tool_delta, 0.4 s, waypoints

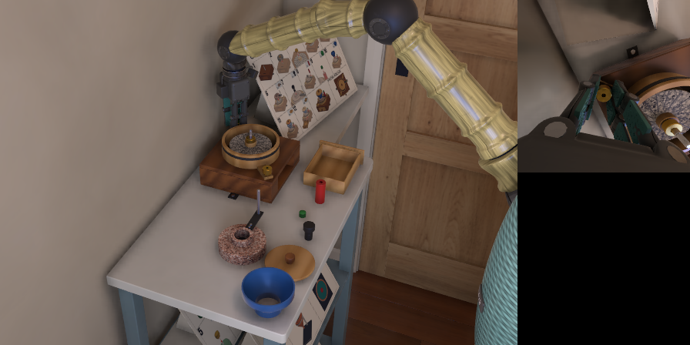R -65 1057 1646, 1 100 0, 49 0 -87, 23. Camera 1158, 0 60 80, 100 0 0

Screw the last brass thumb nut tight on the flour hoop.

R499500499500500508513
